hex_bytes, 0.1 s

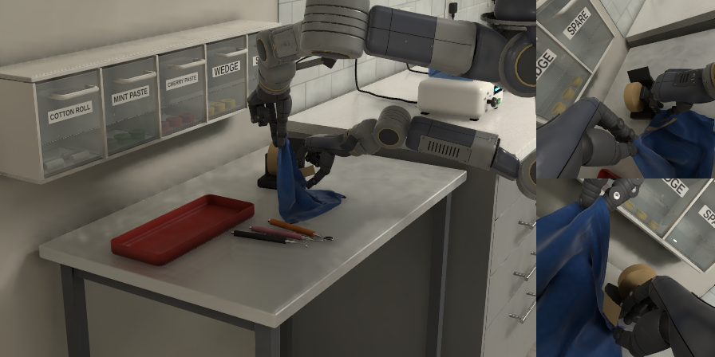R 76 556 1684, -38 90 20, -73 -42 54, 10, tips 15 33 124, 23 58 125, 6 58 125, -10 40 66, -21 39 59. L 21 440 1586, 6 100 1, 21 0 -98, 0, tips 16 -41 126, 25 -50 126, 9 -50 127, -10 -43 56, -22 -42 51. Base. Camera 1443, 0 31 95, 100 1 0

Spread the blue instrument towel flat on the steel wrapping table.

7FF7FD80F83D7EA7EDFBC80080D8008007F17FF8007EF800800800800800800800800800800800800800FFF800800800800800800800800800800800800800800800800800800
